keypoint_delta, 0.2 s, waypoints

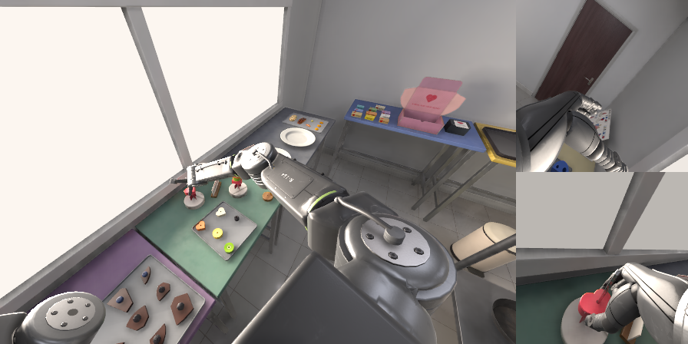R -304 602 532, -34 94 -6, -19 0 98, 26, tips 13 13 105, 12 65 105, 5 38 53, -9 36 47, -18 35 43. L -580 153 -199, -98 22 3, 2 -5 100, 81, tips 13 10 103, 18 -89 104, 3 -90 105, -11 -90 102, -24 -88 86. Base. Head -42 43. Camera 690, 0 68 73, 100 0 0

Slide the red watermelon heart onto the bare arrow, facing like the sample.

R500500500497501515503501485t501518496i502482495m500500500r500499500l500500500 L499500501 B500500500
